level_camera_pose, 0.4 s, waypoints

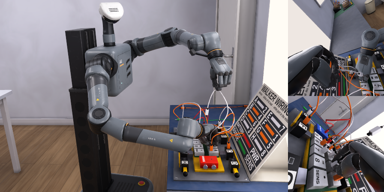R 261 566 1060, 41 90 16, 48 -36 80, 0, tips 14 44 121, 25 62 126, 6 53 123, -13 50 121. L 297 330 1086, 0 100 0, -29 0 96, 0, tips 18 -39 108, 24 -50 109, 6 -45 63, -14 -43 56. Base. Camera 623, -1 30 95, 100 5 0
R565641515541590516548464580000t500500500i500500500m500500500r500500500 L574582522500600500471500596000t500500500i500500500m500500500r500500500 B500500500

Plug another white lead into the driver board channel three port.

R565642514540590515549465580000t505505497i499490496m500503500r499509500 L575583521500600500471500596000t501489494i499511493r500502501
